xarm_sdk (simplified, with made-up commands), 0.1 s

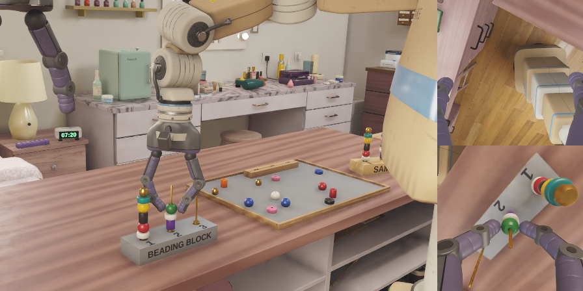R 467 -93 80, -2 8 -100, 98 20 0, 20, tips 0 -19 146, 0 18 146. L 454 282 307, 0 0 -100, 0 -100 0, 126, tips 0 75 146, 0 -74 147. Base. Camera 95 687 410, 34 -91 -25, -93 -36 4
right.set_servo_cartesian([467.2, -93.2, 80.3, 179.9, -4.9, 101.4])
right.set_gripper_position(136)
right.move_thumb(0.0, -19.0, 145.9)
right.move_index(0.0, 17.8, 146.3)
left.set_servo_cartesian([453.7, 282.0, 306.8, -180.0, 0.1, 0.0])
left.set_gripper_position(850)
left.move_thumb(0.0, 74.6, 146.0)
left.move_index(0.0, -74.0, 146.6)
base.move(0.0, 0.0, 0.0)

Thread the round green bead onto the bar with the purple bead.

right.set_servo_cartesian([467.1, -93.2, 80.2, 179.9, -4.9, 101.4])
right.set_gripper_position(205)
right.move_thumb(0.0, -23.8, 145.9)
right.move_index(0.0, 23.2, 146.5)
left.set_servo_cartesian([453.8, 282.0, 306.8, -180.0, 0.1, 0.0])
